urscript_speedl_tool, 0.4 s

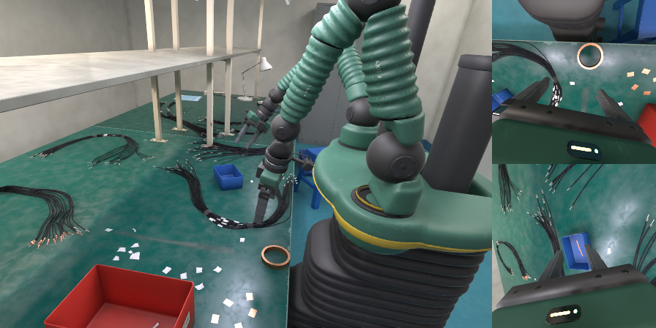R 10 438 1200, -51 86 -4, 81 50 30, 50. L 82 448 699, -9 98 18, -36 13 -92, 110. Base. Camera 1362, 2 41 91, 100 -6 0

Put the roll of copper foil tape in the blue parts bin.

speedl(in_tool([0.004, 0.018, -0.028, 0.00, 0.00, 0.00]), a=5) # right
rq_move(139) # right
speedl(in_tool([0.000, 0.000, 0.000, 0.00, 0.00, 0.00]), a=5) # left
rq_move(0) # left
set_base([0.000, 0.000, 0.000])
